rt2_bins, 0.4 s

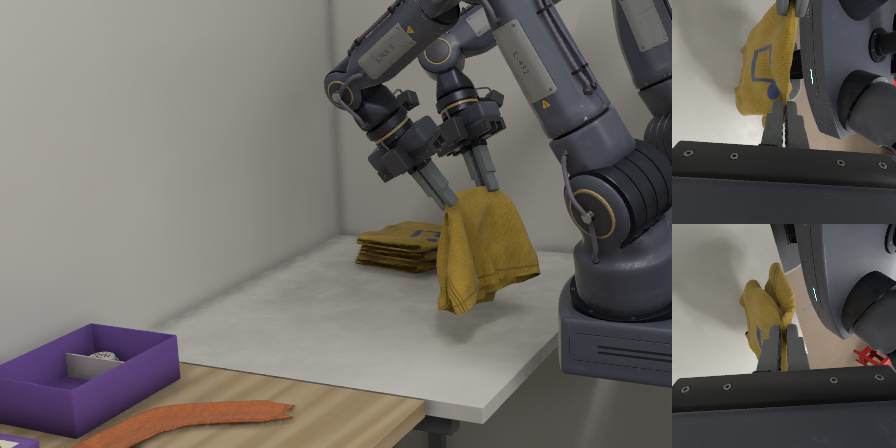R 329 -20 998, -43 24 -87, -86 20 47, 6. L 353 87 999, -52 -27 -81, -86 20 48, 3. Base. Camera -308 1589 1362, 48 -85 -23, -87 -48 -5

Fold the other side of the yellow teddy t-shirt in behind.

0 111 132 126 132 143 128 239 111 132 126 132 142 128 255 128 128 128
